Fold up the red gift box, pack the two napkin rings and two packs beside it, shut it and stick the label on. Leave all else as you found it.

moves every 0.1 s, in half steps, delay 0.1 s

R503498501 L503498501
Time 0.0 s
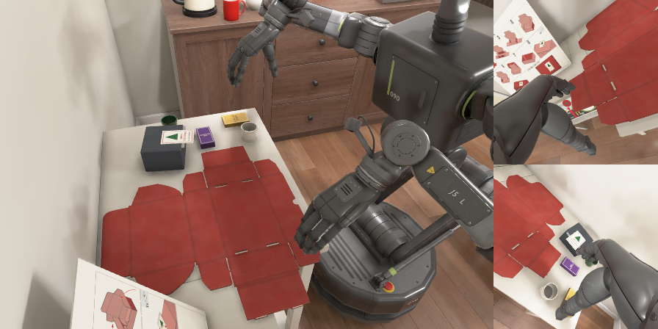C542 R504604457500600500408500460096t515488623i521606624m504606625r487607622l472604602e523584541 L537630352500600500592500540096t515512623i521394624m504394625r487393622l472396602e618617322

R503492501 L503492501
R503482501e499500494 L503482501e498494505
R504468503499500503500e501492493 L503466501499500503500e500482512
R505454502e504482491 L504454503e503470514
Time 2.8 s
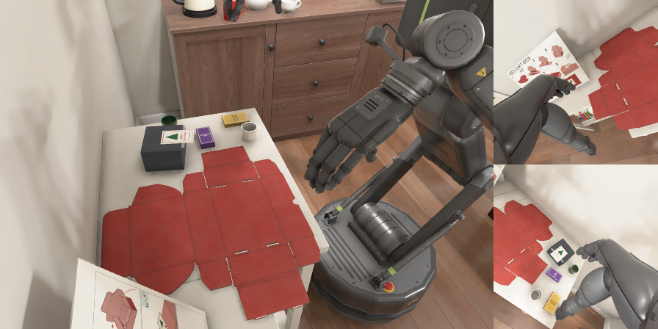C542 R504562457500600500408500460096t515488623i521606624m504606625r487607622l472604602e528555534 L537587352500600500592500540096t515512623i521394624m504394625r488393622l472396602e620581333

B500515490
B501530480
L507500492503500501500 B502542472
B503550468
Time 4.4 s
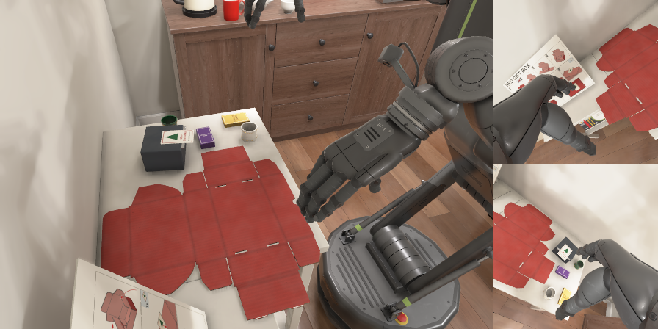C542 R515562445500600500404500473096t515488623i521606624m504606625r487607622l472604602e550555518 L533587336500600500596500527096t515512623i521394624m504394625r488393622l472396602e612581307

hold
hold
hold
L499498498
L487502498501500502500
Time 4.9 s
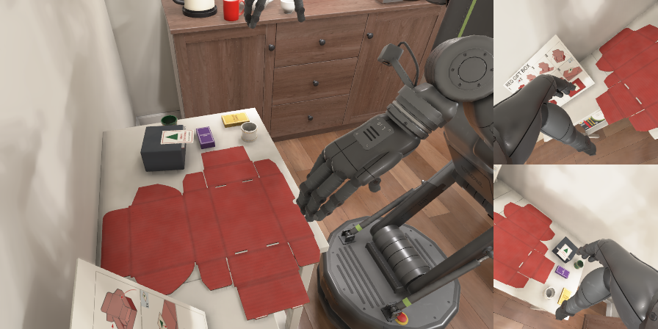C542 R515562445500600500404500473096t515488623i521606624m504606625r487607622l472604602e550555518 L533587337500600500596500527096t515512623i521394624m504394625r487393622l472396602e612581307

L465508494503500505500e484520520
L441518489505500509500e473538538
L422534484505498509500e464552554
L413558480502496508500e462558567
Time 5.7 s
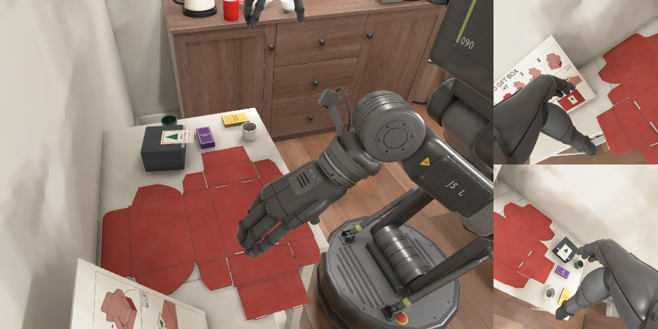C542 R515562445500600500404500473096t515488623i521606624m504606625r487607622l472604602e550555518 L509604332495600504596503529096t515512623i521394624m504394625r487393622l472396602e602596325

L478636510497502486500e489548582
L493616516496504489500e496536566
L502580515497504490500e499524547
L505542509e500514525
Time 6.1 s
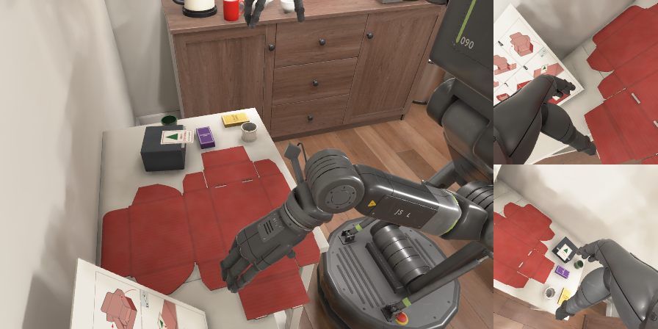C542 R515562446500600500404500473096t515488623i521606624m504606625r487607622l472604602e550555518 L504631333505600503596495528096t515512623i521394624m504394625r488393622l472396602e599605341

L504512503
L502500499
hold
hold
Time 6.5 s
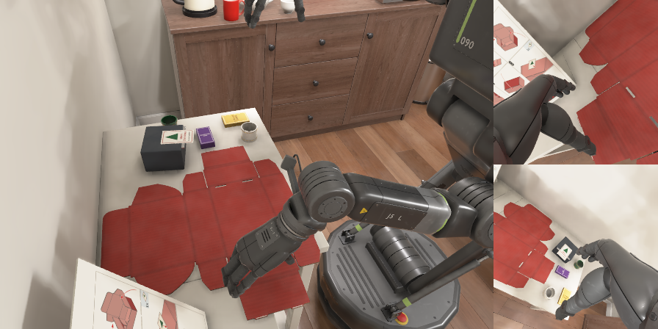C542 R515562446500600500404500473096t515488623i521606624m504606625r487607622l472604602e550555518 L504636334507600502596493527096t515512623i521394624m504394625r487393622l472396602e600607344

hold
hold
L503494498
hold
L503496498
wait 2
R501498497
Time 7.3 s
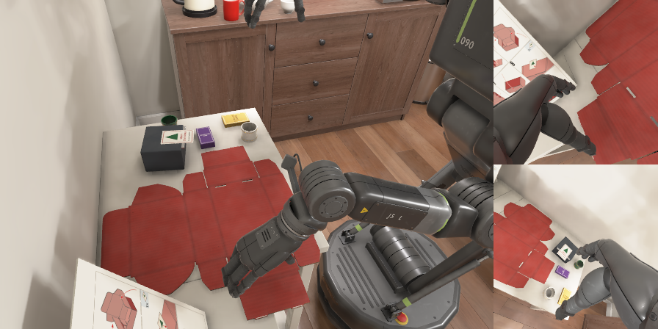C542 R515562445500600500404500473096t515488623i521606624m504606625r487607622l472604602e550555518 L504636334507600502596493527096t515512623i521394624m504394625r487393622l472396602e600607344

R492500493498502501500
R474504487497504504500e492514482
R455512477496508505500e486528467
R436524467497512506500e482540451
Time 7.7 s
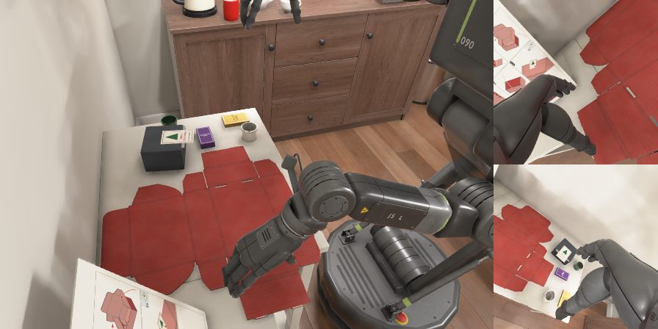C542 R512563444499600499403498475096t515488623i521606624m504606625r487607622l472604602e549556517 L504636334507600502596493527096t515512623i521394624m504394625r487393622l472396602e600607344

R420536460497514506500e481550437
R410552458497518506500e484562426
R408574458501522506500e490572421
R411596460505524504500e498580410
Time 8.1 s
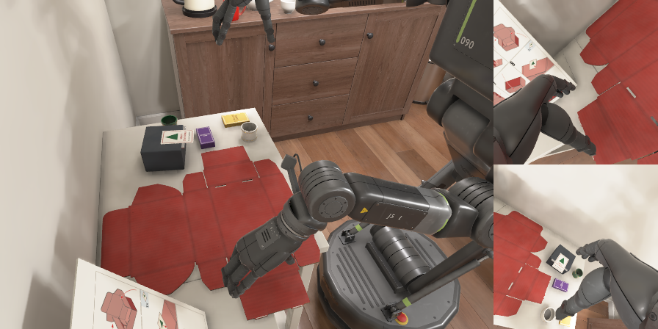C542 R495571436495600497401495486096t515488623i521606624m504606625r487607622l472604602e546565505 L504636334507600502596493527096t515512623i521394624m504394625r487393622l472396602e600607344

R423616465513524502500e508586404
R438636471518524499500e519590402
R459650475523522496500e529588404
R481652478525518495500e539582410
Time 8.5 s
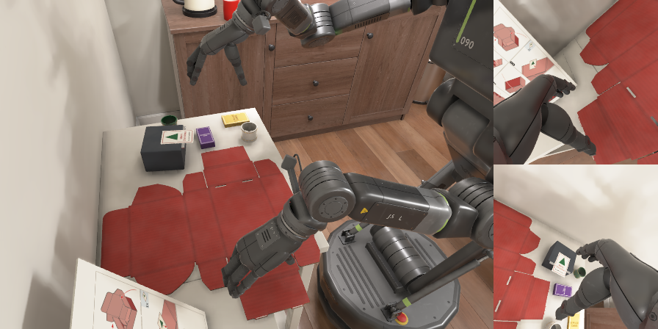C542 R480595430496600507400496501096t515488623i521606624m504606625r487607622l472604602e546581487 L504636334507600502596493527096t515512623i521394624m504394625r488393622l472396602e600607344

R501648481528514493500e544574416
R517638486530510492500e547562424
R526620490527508492500e545550436
R529596491523504492500e538538449
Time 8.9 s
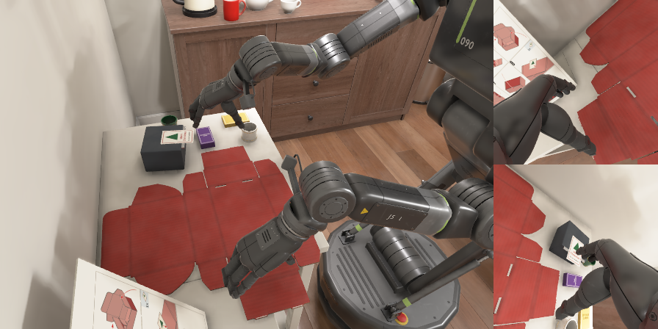C542 R481626427504596527401501510096t515488623i521606624m504606625r487607622l472604602e557598468 L504636334507600502596493527096t515512623i521394624m504394625r487393622l472396602e600607344

R526570493518502495500e530528463
R519540496510500497500e520516478
R511516499504500500500e509506491
Re501500497
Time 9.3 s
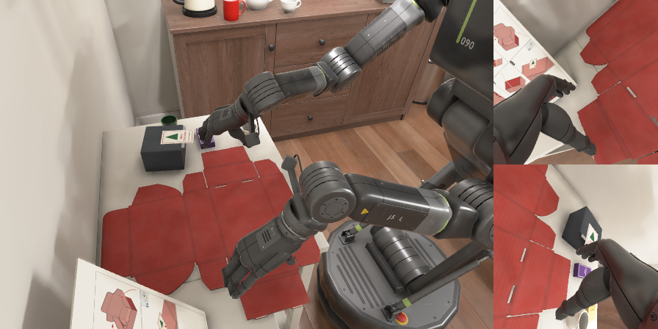C542 R485636426507593535401504511096t515488623i521606624m504606625r487607622l472604602e561602463 L504636334507600502596493527096t515512623i521394624m504394625r487393622l472396602e600607344

R501498502
hold
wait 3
R504496503
R504494503
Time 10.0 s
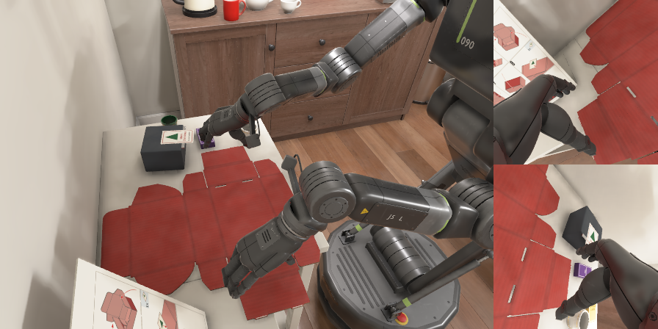C542 R485636426507593535401503511096t515488623i521606624m504606625r487607622l472604602e561602463 L504636334507600502596493527096t515512623i521394624m504394625r488393622l472396602e600607344

hold
hold
hold
R494542501 L502540503e509504488
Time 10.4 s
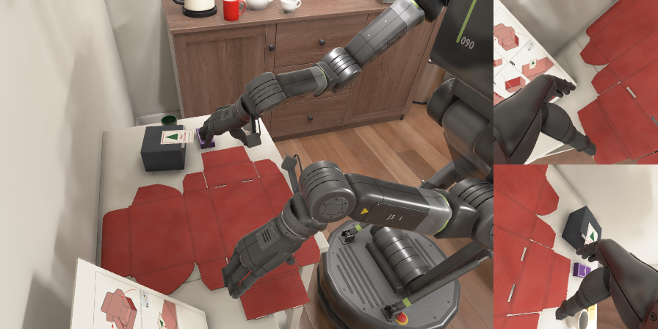C542 R485636426507593535401503511096t515488623i521606624m504606625r487607622l472604602e561602463 L504636334507600502596493527096t515512623i521394624m504394625r488393622l472396602e600607344

R487582501 L502582503e517506481
R480594497501500497500 L505596502e519506480
R475570491 L503568501e510504492
R476546493 L503544501
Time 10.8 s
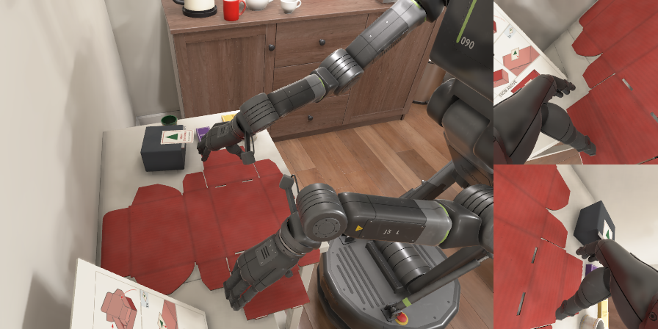C542 R481651426508593536401505512096t515488623i521606624m504606625r487607622l472604602e561601459 L504651334507600502596493527096t515512623i521394624m504394625r488393622l472396602e603608341

R481532495e485474481 L502532503
R490520499e486480492 L502520503
R497516502e492488498 L502514503
Re497496499 L505512502
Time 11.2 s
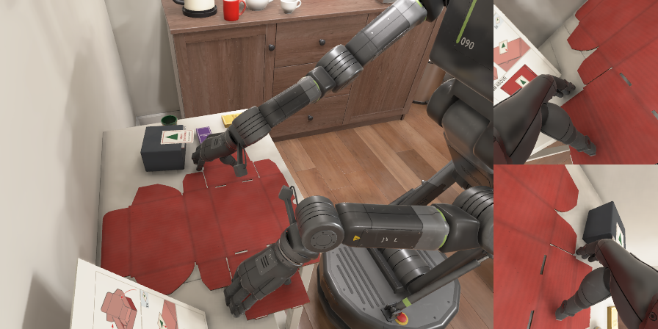C542 R479656425508593536401504511096t515488623i520606624m504606625r487607622l472604602e559597456 L504656334506600502596494527096t515512623i521394624m504394625r488393622l472396602e603609341

hold
hold
hold
R512502505 L514506504
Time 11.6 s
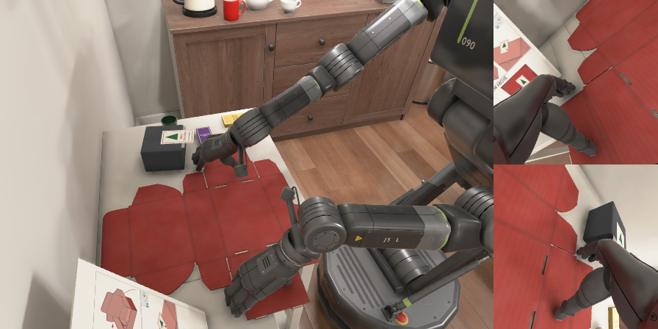C542 R479657424507593535401503511096t515488623i520606624m504606625r487607622l472604602e559597456 L504656334505600501596495527096t515512623i521394624m504394625r488393622l472396602e604609342

R526500510i502500500 L527504508
R547500515 L549504514
R562498520 L565504519m501504502
R572500522i501496502 L573504521m501505502
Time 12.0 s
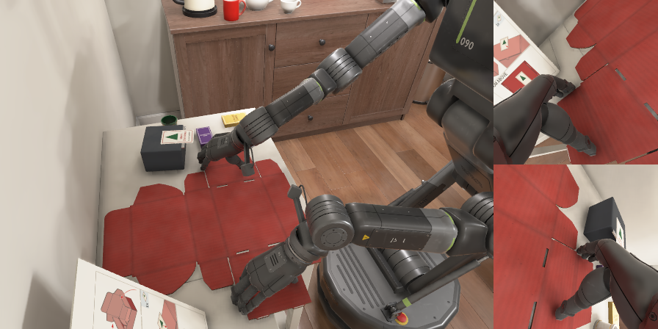C542 R485657426507593535401503511096t515488623i521608623m504606625r487607622l472604602e562605463 L511656336505600501596495527096t515512623i521394624m504389624r488393622l472396602e611614340

R569500521 L572504519m500507502
R565500519 L570504518m500508502
R561500519i500497501 L563504518m500508502
R548502517 L549504514m500508502
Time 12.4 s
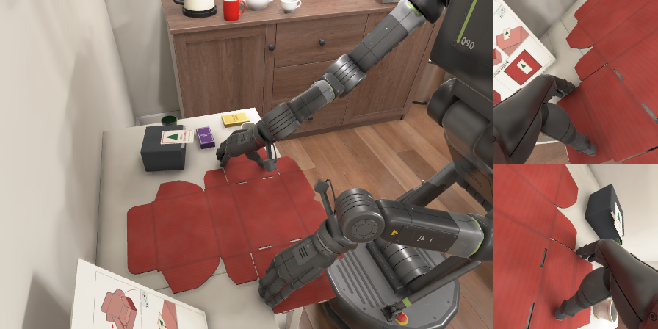C542 R498656430507593535401503511096t515488623i522605625m504606625r487607622l472604602e569612472 L524656340505600501596495527096t515512623i521394624m504392625r488393622l472396602e622619339

R532500512 L533502509
R512492505 L507488501m500500499
R498480501i501500500 L491478500m500497499
R498462501i500502500e487488505 L493470513m500496499
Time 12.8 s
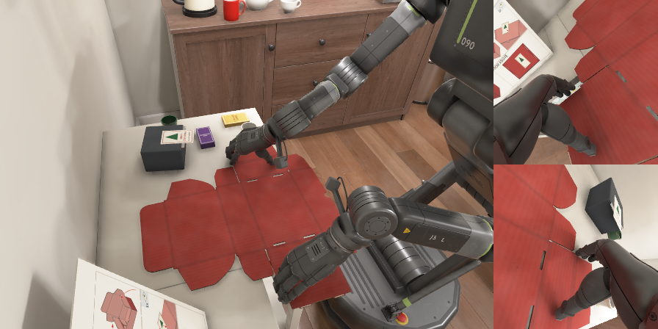C542 R501655431508593535401504511096t515488623i522602625m504606625r487607622l472604602e570614474 L527655340506600502596493527096t515512623i521394624m504396626r487393622l472396602e624620338

R504450500497498499500t500502501i500502500m500498500r500498500l500499501 L506470536500500500500
R491442491494496501500t500505501i499499500 L520478564499500503500
R468442479488494500500t500502501m500498500 L526490588498500505500t500499500i500501500r500501500
R444444469484492500500t500505501i500498500m500498500r500497500l500498501 L531500602
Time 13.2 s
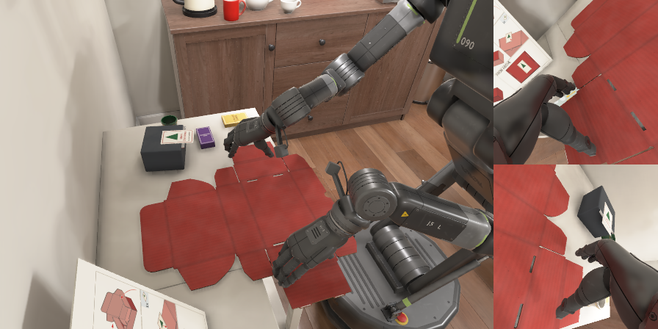C542 R498645429507595532400504509096t515491624i521599626m504605625r488605622l472603603e567611474 L529651351505600501596495527096t515512623i521395624m504394626r488393622l472396602e625622343

R431446463482490501500t500513503i500497501m500496501r500495500l500496502 L530502603499500503500t500499501m500501500l500501500
R427448460482490501500t500503500i500501499m500495500l500499501 L529500601499500503500e512512530
R427446460482490501500t500506501m500498500r500497500l500498501 L529502601498500505500e509508520
R429446459482490501500t500495499i500506499l500502499 L530502598l500501501e501504511
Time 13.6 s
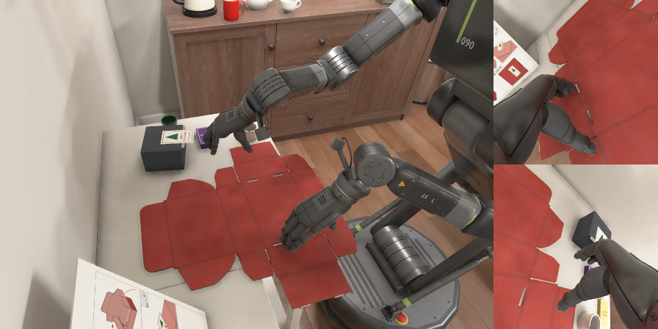C542 R484635421506598521400505502085t515498625i521595627m504600625r488600622l472601604e559601467 L535652371502600500596498527096t515511623i521395624m504395626r488394622l472397602e628625349

R429448459480490502500t500499499i500504498m500495500r500495500l500498501 L528506592499500503500t500498501i500502501m500502500r500502500l500503502e497502511
R427446460480490502500t500498499m500496500l500496502 L521510566499500503500e493498499
R426446461480490502500t500502499i500497499m500495500r500495500l501493503 L513518539l500500501e494494490
R427448460482490501500t500502499i500496500m500496500r500497500l500498501 L507516512e497496486
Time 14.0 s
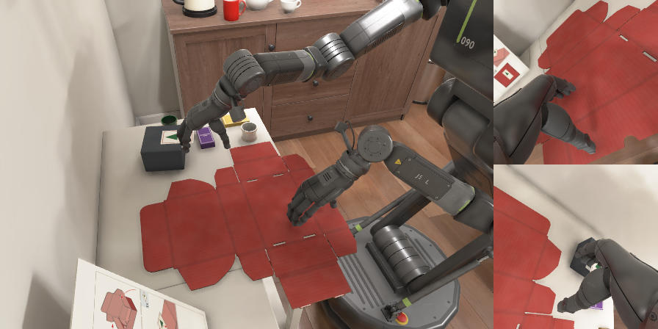C542 R470625412505600509400505494085t515497625i521598625m504596625r488595622l472596606e552589459 L539654385500600500596500527096t515509624i521397625m504396626r488396622l472399604e627625350

R435450461482490501500t500504500i500495500m500496500l500499500 L503506505501500502500
R459466475488494502500t500506501m500498500l500498501 L504502500498500513500
R483484491t500517501i500491501m500495500l500498501 L508504502493500524500
Rt500501500i500499500m500499500 L511506503491500533500
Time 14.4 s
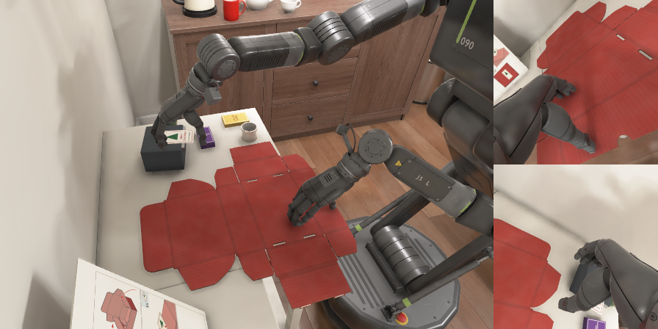C542 R460619406504600501401504489070t515506625i521591626m504591625r488593622l472594607e548576453 L539656385492600498596508527096t515509624i521397625m504397626r488396622l472399604e631626349

Rt500507500i500495501m500497500 L511508503489500534500
R502498503500500500500t500492499i500503500m500502500 L510508501491500533500
L508508502492500534500
L508506502492500534500
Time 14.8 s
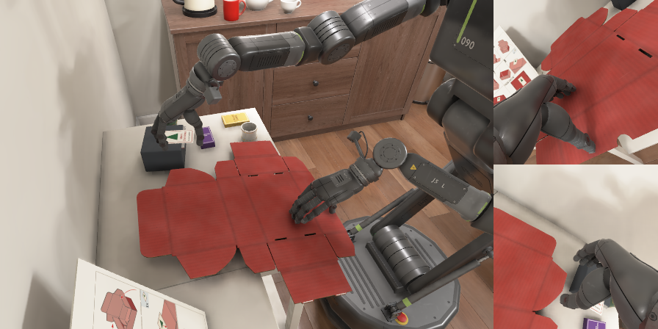C542 R460619407504600500401504489072t515505625i521591626m504591626r488593622l472594607e548576453 L540657385470595492591531526096t515509624i521397625m504397626r488396622l472399604e640627348

L511506503490500535500e541504500
L511504503489500534500
L508504502491500533500
L505504502494500522500
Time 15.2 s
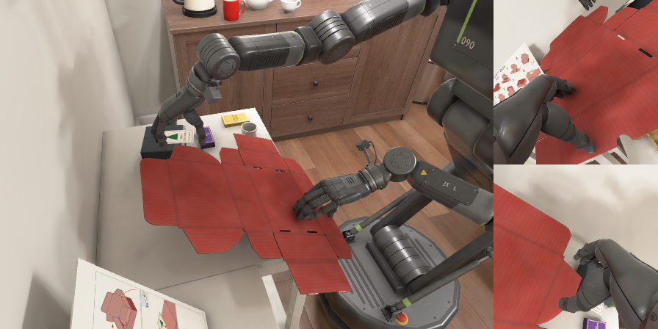C542 R460619407504600500401504489075t515502625i521592626m504592625r488593622l472594607e548576453 L541657386450585486582552523096t515509624i521397625m504397626r488396622l472399604e647628348

L503502501t500501500
hold
hold
R515506503t500501500i500498500m500498500r500498500l500498501 Lt501500500
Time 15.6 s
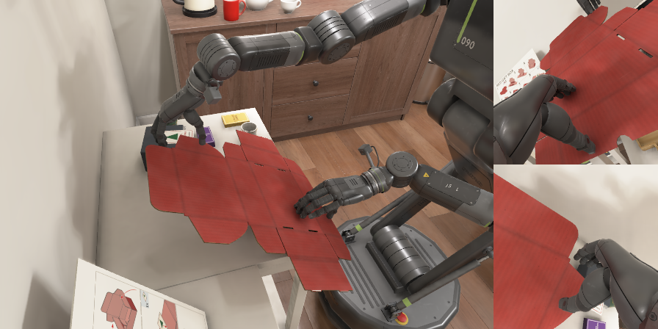C542 R460619407504600500401504489075t515502625i521592626m504592625r488593622l472594607e548576453 L541657386446583485580556522096t515510624i521397625m504397626r488396622l472399604e649628349

R528514505t500507500i500499500r500496500l500497501e507542528 Lt501499500
R534520508t500502500i500501500r500498500
R530514508500498500500t500502500i500498500m500497500r500497500l500498501 L500500500500500500500
R523506508500496500500 L502500499502500492500
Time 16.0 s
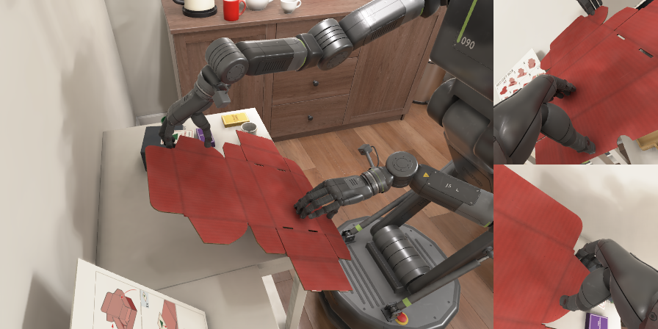C542 R465622408504600500401504489070t515506625i521592626m504590626r488590622l472591609e550582457 L541657386446583485580556522096t515510623i521397625m504397626r488396622l472399604e649628349

R513496507501494502500 L502500499505500481500t501498501
R510492506500494500500t500507500i500498500r500498500l501498500 L502500499507500476500m499501500
R513492507500494500500t500516499i500493500m500497499r500498500 L502500499506498474500m499502500
R516494507498492501500t501524497i500488500m500494499l500499500 L502502499508498473500m499503500
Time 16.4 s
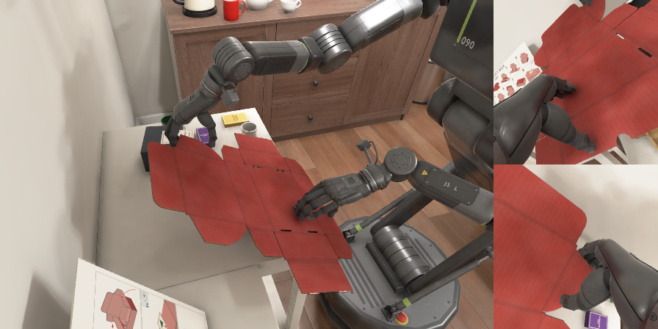C542 R467621409503600501401503486065t515510625i521593625m504587625r488587622l473589609e551586460 L541657386457589488586545524096t515508624i521397625m505394625r488396622l472399604e647628348

R518496508499492503500t500494500i500494500m500499500 L499502498508500470500
R521498509501492502500i500495500 L496502497509500467500t500501500m499505501
R524498510500492500500t499487501i500494500m500500501r500498500l500498500 L496504497509500467500m499506501
R525498509498492501500t500495500i500495500m500501500r499500500l501500500 L496506497509500467500e456492499
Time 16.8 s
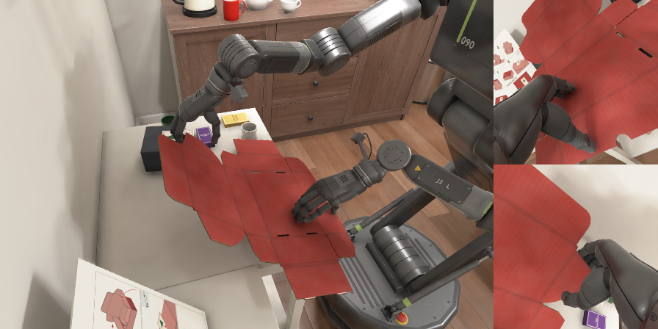C542 R471621411501600501402501480062t515509625i521587625m504585625r488586622l472588609e552591465 L541657386476597494593524526096t515509624i521397625m504395624r488396622l472399604e639627349

R528500509499492503500t500499500i500495500m499500500l501500500 L496508497508500468500m499505502
R530502508499492503500m500501500l500501500 L498508497508500468500m500506502
R534500511499492503500i501496501m500499500r500499500l499499500 L499508498508500470500
R551496517499490503500t500501500 L502508499506500478500m500506502
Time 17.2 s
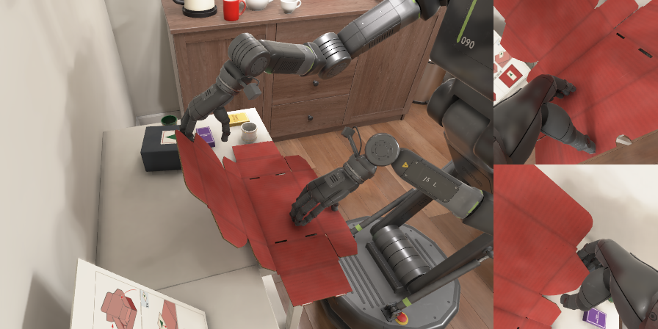C542 R476621412500600500403500475061t515509625i521584625m504585625r487586622l473588609e554595469 L540657386493600498596508527096t515510624i521397625m504396625r488396622l472399604e633626349

R571490525499488503500t500500499i500498500m500499500r501498500l500498500
R586490527499488503500t500505500i500496500m500499500r501494500l500494500
R586492527498488505500t500509500i500495500m500498500r500494500
R585502526498490505500t500501500i500501500m500499500r500501500l500501500 L506512499m501506502
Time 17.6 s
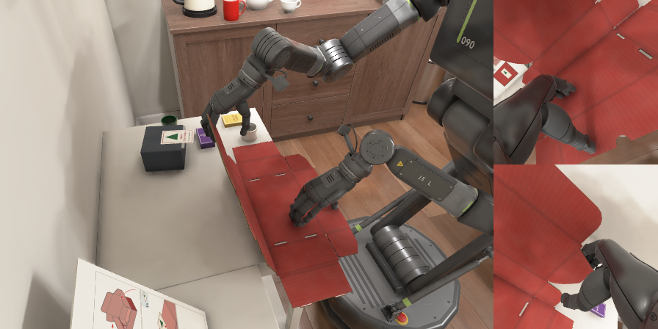C542 R489620417497600499405497468057t515511624i521582626m504584625r488582622l472583609e559603478 L540656386497600499596503527096t515509624i521397625m503396625r488396622l472399604e630626350

R584514527498492505500t500499500i500499500r500502500l500502500
R580528524498494508500t500497500i500499500m500499500l500502500e553540562 Lm501507502
R577538523493492513500t500500501i499500500m500497500r500499500l500499500e565540567
R573548524492492518500t500505500i500498500m500499500r500496500l500496500e577542569
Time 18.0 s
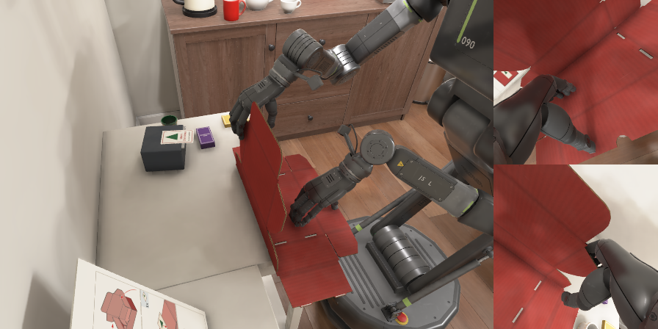C542 R505623422491600497407490463057t515512624i521584626m504583625r488583622l472584609e569612489 L540656385497600499596503527096t515509624i521397625m504396625r488396622l472399604e630626350

R569552521491494521500t501513499i500494500m500498500e587540566
R560550517491496521500t501520496i500489499m500495499l500498500
R547542510492498518500t501518496i500489499 Lm500507501
R534534508494500515500t499490501i500498500m500499500r500501500l500501500 Lm500508501
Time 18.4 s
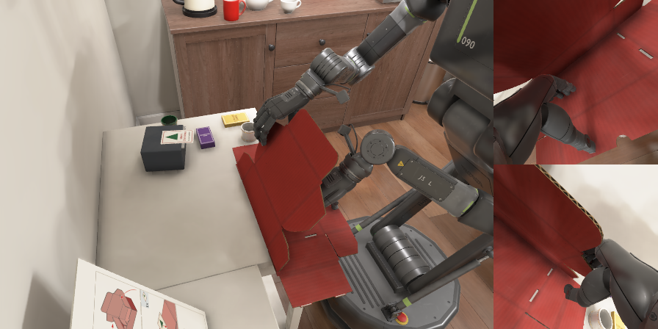C542 R517632426477597490411475461036t516528622i521578625m504579625r488579622l472580609e585619503 L540656386497600499596503527096t515509624i521397625m504396625r488396622l472399604e630626350

R527530508495500512500
R519522505496500509500
R516520505496500509500i500501500
R510512501
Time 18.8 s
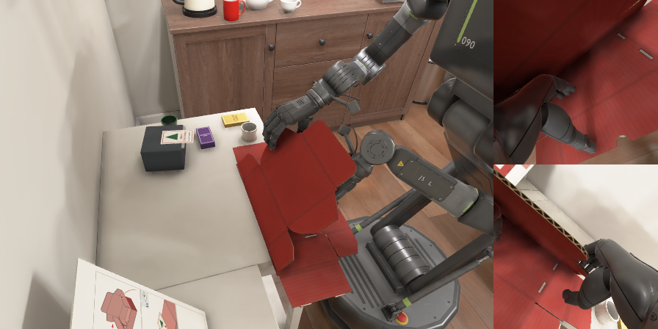C542 R522637427469594487414466462049t515516624i521580625m504579625r488580622l472581609e596622508 L540656386497600499596503527096t515509624i521397625m504396625r488396622l472399604e630626350

R504508500i500498500 Lm500509501
hold
Ri501496500
Ri501495500 Lm500509502
hold
